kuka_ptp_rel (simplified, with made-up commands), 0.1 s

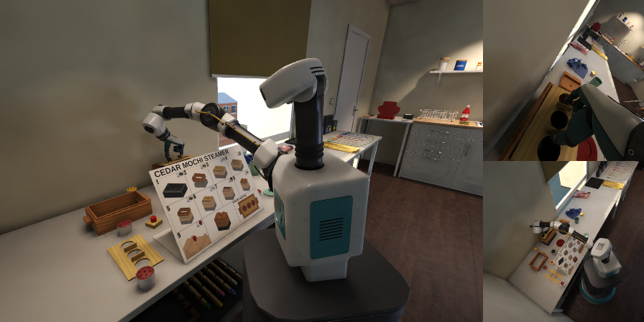R joints -43 138 38 -64 93 -69, 462 -632 1035, 3 -10 -99, -76 -64 4, 38, tips 15 10 125, 15 80 125, 6 45 63, -10 43 56, -22 42 51. Torso joints 248. Base. Camera 261 465 1399, -12 -93 -34, -99 12 1

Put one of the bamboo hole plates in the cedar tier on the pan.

PTP_REL {A1 -0.23, A2 -0.40, A3 0.13, A4 0.49, A5 -0.53, A6 0.21}
GRIP(22.6)
